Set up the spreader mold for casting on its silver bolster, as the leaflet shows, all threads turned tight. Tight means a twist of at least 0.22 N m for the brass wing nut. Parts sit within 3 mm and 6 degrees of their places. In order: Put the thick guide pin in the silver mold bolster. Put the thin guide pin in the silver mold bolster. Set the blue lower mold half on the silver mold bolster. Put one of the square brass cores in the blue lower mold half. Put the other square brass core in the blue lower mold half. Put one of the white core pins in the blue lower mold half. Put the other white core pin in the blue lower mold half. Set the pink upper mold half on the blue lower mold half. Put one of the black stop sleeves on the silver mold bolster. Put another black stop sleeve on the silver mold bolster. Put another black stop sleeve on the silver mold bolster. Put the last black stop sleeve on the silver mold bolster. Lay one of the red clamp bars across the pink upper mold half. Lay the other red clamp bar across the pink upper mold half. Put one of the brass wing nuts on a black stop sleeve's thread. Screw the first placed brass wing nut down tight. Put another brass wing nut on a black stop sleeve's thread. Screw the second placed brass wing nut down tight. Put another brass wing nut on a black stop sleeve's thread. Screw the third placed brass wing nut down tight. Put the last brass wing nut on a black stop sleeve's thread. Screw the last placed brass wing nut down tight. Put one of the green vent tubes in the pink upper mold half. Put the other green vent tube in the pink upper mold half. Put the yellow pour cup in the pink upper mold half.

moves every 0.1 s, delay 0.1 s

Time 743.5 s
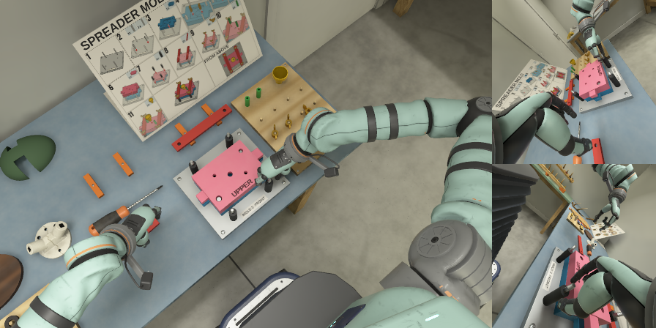C570 R510720325491600497407490464023t513515604i513565605m506536557e605666334 L450703289499600500468500405027t513488605i513433605m506463562e409650203

R485498514m499500504
R493500507t500499500
R499499501
hold
hold
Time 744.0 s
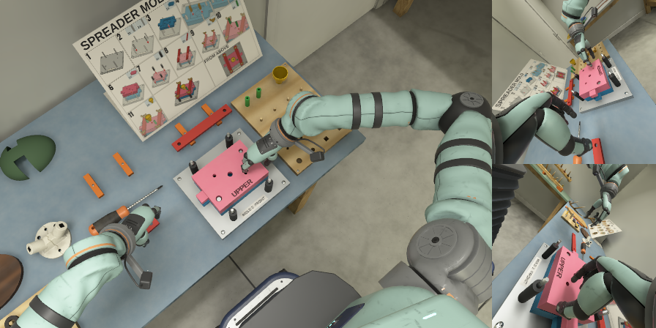C570 R504719330491600497407490464025t513514604i513566605m505536562e601667336 L450703290500600500468500405027t513488605i513433605m506463562e408650203

hold
Rt500497501i500504501m500500504
Rt499490501i501511501m500503517
Rt500482500i503517500m499520535
Rt500481499i504516499m498546538
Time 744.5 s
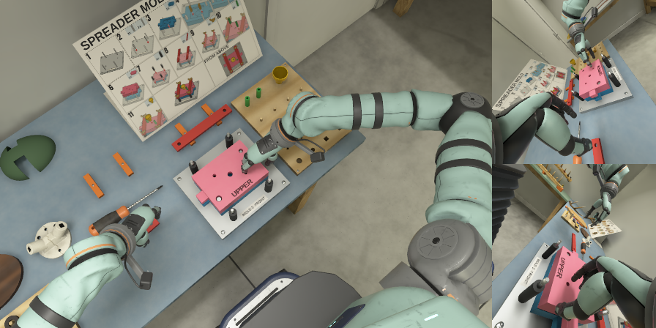C570 R504719330491600497407490464035t513508605i513573606m505537573e601667336 L450703290500600500468500405027t513488605i513433605m506463562e408650203

Rt500485498i504512498m499545525
Ri502507498m500534507
Rm500517500
hold
Rm500503500
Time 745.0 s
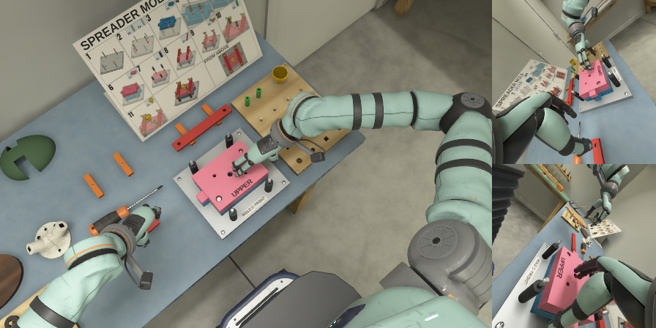C570 R504719330491600497407490464081t513490603i517589604m503588605e601667336 L450703290500600500468500405027t513488605i513433605m506463562e408650203

R500498499t500507501i500495501m500498500
R497492502500503500500t500512502i500488502m500492500
R493486506500507499500t500515501i500484501m500488500
R483487516501517499500t500513500i500487500m500488500
R472491526501528498500t500510500i500489500m500488500
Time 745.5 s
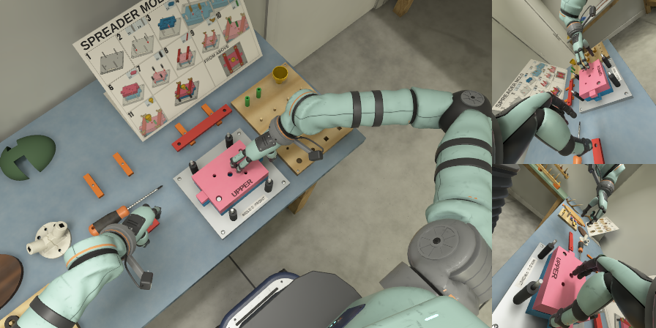C570 R502716332492600498404491472062t513503605i517575606m503580605e598665337 L450703290499600500468500405027t513488605i513433605m506463562e408650203

R466494531500533498500t500505500i500495500m500488500
R464495533501535498500t500505500i500495500m500495500
R465496533501536498500m500495500
R465496533501536499500t500505500m500500499
R465500533501535499500t500501500m500498500
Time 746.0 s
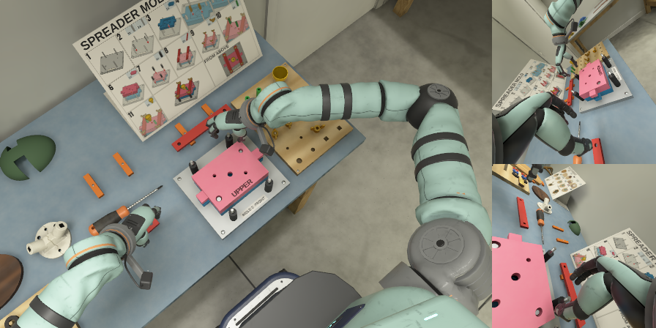C570 R483714350496600501406496534043t513512605i517566605m503568605e579668340 L450703290499600500468500405027t513488605i513433605m506463562e408650203

R467507532500534499500t500502500i500498500m500498500
R473518526501528499500t500499500i501500500m500498500
R481529518501520499500i500501500m500499500
R490533509501511500500i500501500
R498532502
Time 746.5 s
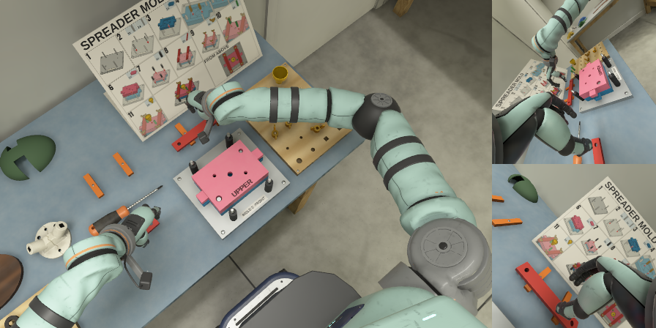C570 R469724364500600501434499575041t513513605i518566605m503566605e558675336 L450703290500600500468500405027t513488605i513433605m506463562e408650203

R501526499
R502519499
R501509499
R500502499
hold
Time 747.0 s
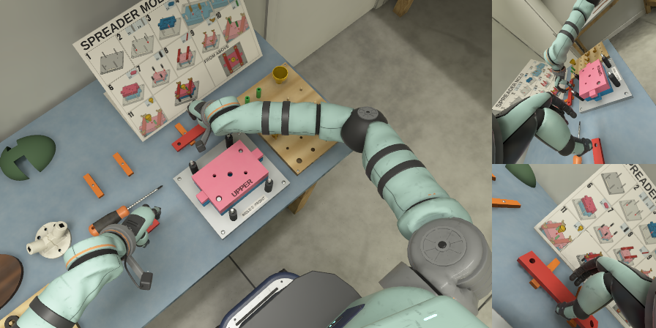C570 R468735365499600502435498576041t513512605i518566605m503566605e557680334 L450703289500600500468500405027t513488605i513433605m506463562e408650203

R501499499
hold
hold
R502502499t500505500i500495500m500495500
R502505498
R501506498500501500500t500505500i500495500m500495500
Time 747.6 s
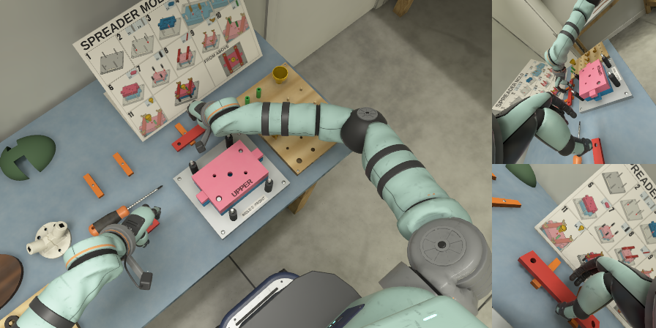C570 R469736365499600502435498576037t513514605i518564605m503564605e558680334 L450703289500600500468500405027t513488605i513433605m506463562e408650203

R501505499t500505500i500495500m500495500
R501503500t500505500i500495500m500495500
Rt500505500i500495500m500495500
R501498499t500505500i500495500m500495500
Rt500501500i500499500m500499500
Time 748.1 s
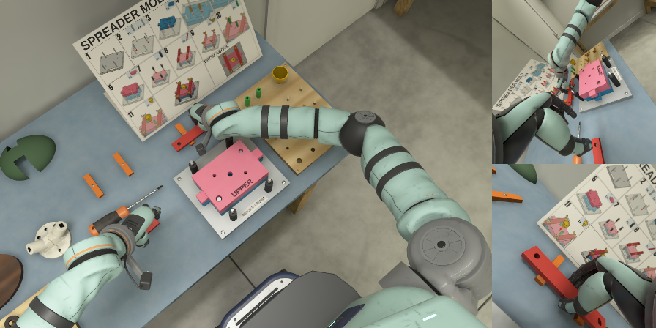C570 R469738365499600502436498576024t513520605i518557605m503557605e557681333 L450703289500600500468500405027t513488605i513433605m506463562e408650203

Rt500508498i500496499m500498499
Rt501515495i500492497m500496498
Rt502520493i500488496m500494497
Rt502519494
Ri499487496m501492497
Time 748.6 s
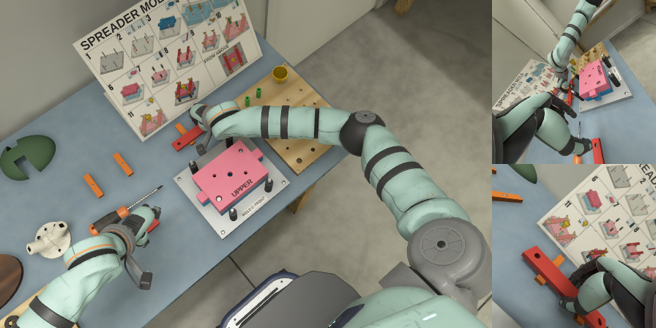C570 R469738364499600502436498576021t513523604i518556605m503556605e557681333 L450703290500600500468500405027t513488605i513433605m506463562e408650203

hold
hold
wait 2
R501496499
R501489499
R501480499
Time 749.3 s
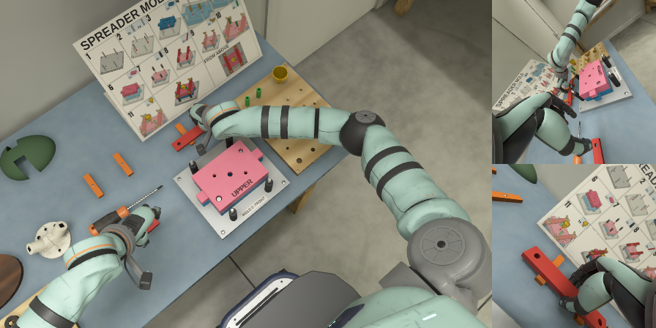C570 R469738364499600502436498576021t513522604i518555605m504556605e558681334 L450703290500600500468500405027t513488605i513433605m506463562e408650203

R501468499
R502460498500498500500
R508460492500489500500
R515463486499479500500
R520473482499471500500e531481510
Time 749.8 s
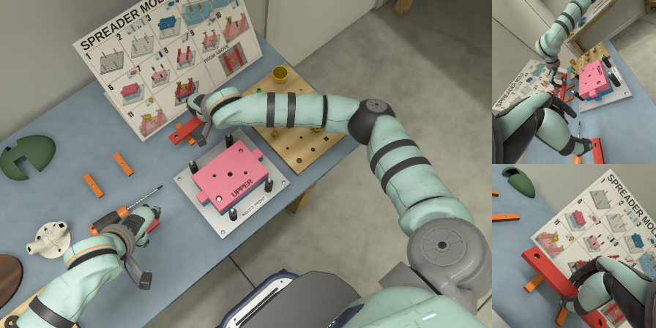C570 R471720362499600502427498569021t513522604i518555605m504556605e565673339 L450703290500600500468500405027t513488605i513433605m506463562e408650203

R523483479499467500500
R524489478499466500500
R524492478499465500500
R524495477499465499500
R524496477499465499500
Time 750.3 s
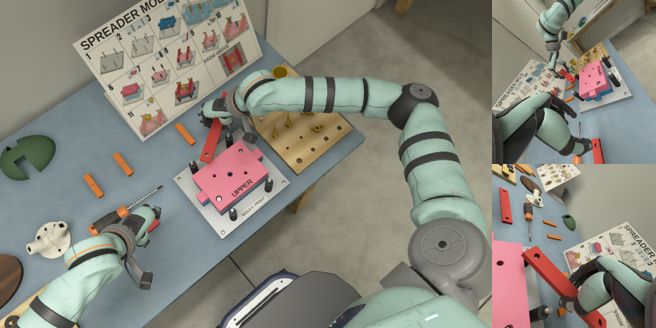C570 R483713351498600501401498513021t513522604i518555605m504556605e581666341 L450703290500600500468500405027t513488605i513433605m506463562e409650203

R523497478499465500500
R523497478499465500500
R523497477499466500500
R522499478499468500500
R516503484499476499500
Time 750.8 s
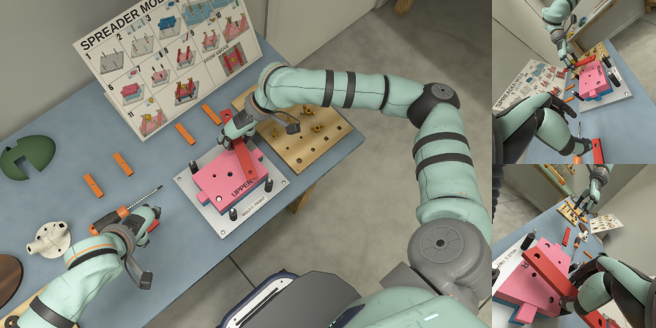C570 R496712339498600500413498451021t513522604i518555605m504556605e587667340 L450703290500600500468500405027t513488605i513433605m506463562e409650203

R510506491499485499500
R505504495
R501501497500498500500
R500499499
hold
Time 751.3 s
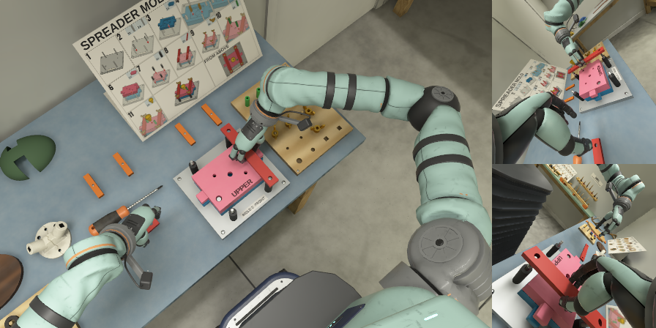C570 R499714336499600499424498435021t513522604i518555605m504556605e587668339 L450703290500600500468500405027t513488605i513433605m506463562e409650203

hold
R500502499499499500500
R500505500
R500504501
R501501500
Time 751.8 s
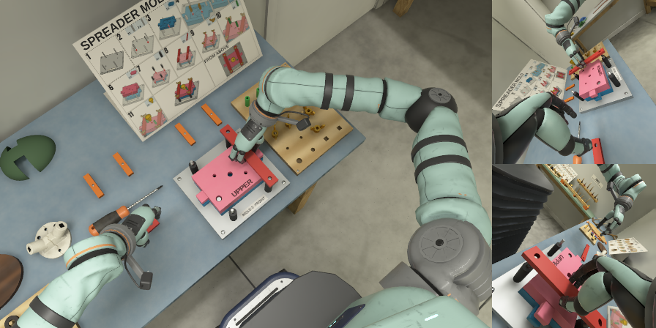C570 R499716336499600498425498434021t513522604i518555605m504556605e586669339 L450703290500600500468500405027t513488605i513433605m506463562e409650203

R501501499
R501501499
R500502499t501519494m500494498
R500502499
hold
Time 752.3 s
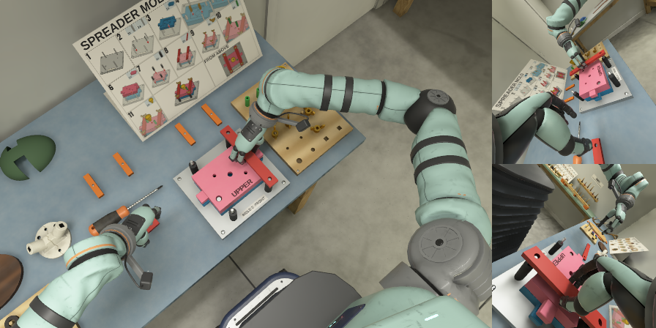C570 R499718336499600498425498434021t513522604i518555605m504556605e586670339 L450703290500600500468500405027t513488605i513433605m506463562e409650203

hold
hold
R501503498
R501507498
R501508499
R501507499
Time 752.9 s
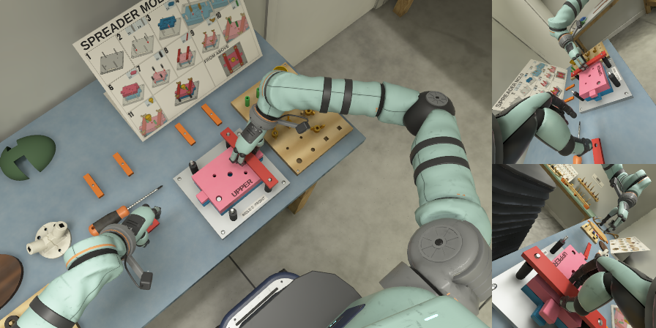C570 R499721336499600498424498435021t513522604i518555605m504556605e586672338 L450703290500600500468500405027t513488605i513433605m506463562e409650203

hold
hold
R500501499t501515496i500491497m500495498
Rt500505499i500497499m500498499
Rt500499500i500501500m500501500
